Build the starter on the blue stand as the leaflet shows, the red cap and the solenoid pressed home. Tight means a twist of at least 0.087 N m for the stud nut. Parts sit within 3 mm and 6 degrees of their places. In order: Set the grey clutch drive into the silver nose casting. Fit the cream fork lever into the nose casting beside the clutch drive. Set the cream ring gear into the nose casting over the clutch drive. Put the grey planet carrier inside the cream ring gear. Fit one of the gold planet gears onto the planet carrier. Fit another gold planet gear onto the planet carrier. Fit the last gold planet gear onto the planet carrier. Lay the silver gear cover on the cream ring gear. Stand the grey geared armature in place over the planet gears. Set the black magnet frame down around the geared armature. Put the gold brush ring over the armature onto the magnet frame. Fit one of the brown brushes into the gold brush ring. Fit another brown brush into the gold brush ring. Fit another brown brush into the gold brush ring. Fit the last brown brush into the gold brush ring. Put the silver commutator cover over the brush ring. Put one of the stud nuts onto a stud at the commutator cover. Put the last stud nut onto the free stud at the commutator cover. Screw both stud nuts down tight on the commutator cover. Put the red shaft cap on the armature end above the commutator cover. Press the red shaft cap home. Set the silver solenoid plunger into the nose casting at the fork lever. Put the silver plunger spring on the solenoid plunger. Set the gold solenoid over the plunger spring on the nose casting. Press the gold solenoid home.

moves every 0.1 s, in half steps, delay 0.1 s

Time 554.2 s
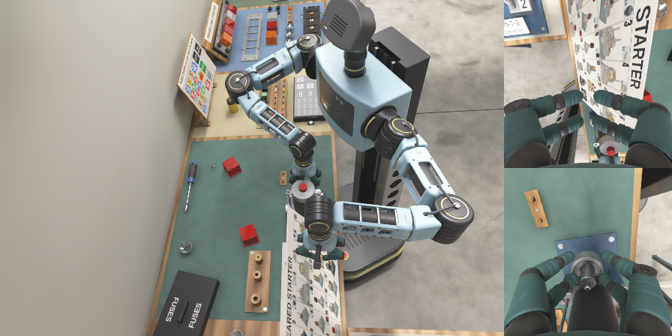C552 R502808456500600499597500477035t518474631i519526631m481523631r481477631e455734514 L507759365500600500402500519011t519514609i519486609m481487609r481513609e581722365

R501442503
R501420503
R501398503
R501384503
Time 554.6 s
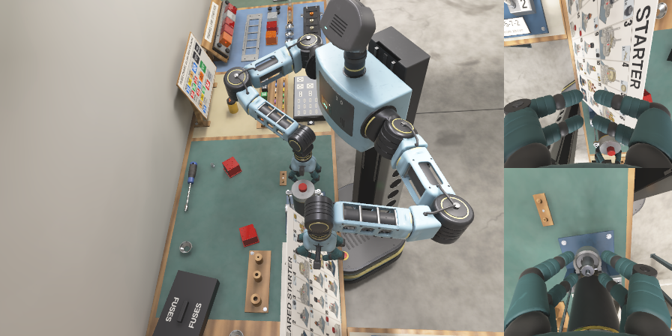C552 R502799457500600499597500477035t518474631i519526631m481523631r481477631e454731514 L507759365500600500402500519011t519514609i519486609m481487609r481513609e581722365

R501382503
R501390503
R501412503
R501432503
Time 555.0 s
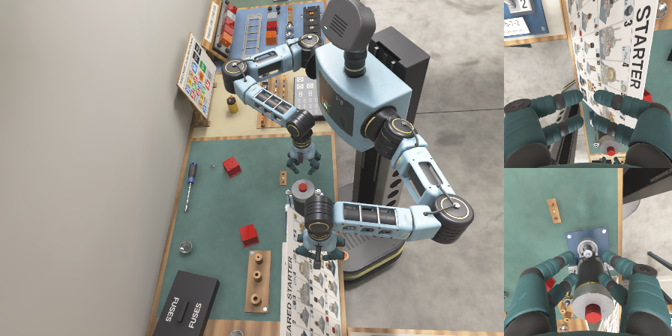C552 R502781456499600499597500477035t518474631i519526631m481523631r481477631e454723516 L507759365500600500402500519011t519514609i519486609m481487609r481513609e581722365

R501458503
R501478503
hold
hold
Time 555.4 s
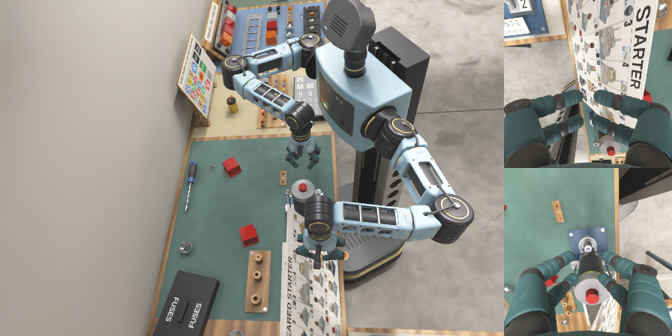C552 R502774456500600499597500477035t518474631i519526631m481523631r481477631e454719516 L507759365500600500402500519011t519514609i519486609m481487609r481513609e581722365

hold
R480494515499492502500t500504500i500496500m500499500r500501500
R454490527499484502500t500509498i500485496m500486496r500515496
R423498544500472500500t500503500i500497500m500499500r500501500
R400512555502464501500t500511497i500482494m500482494r500517494
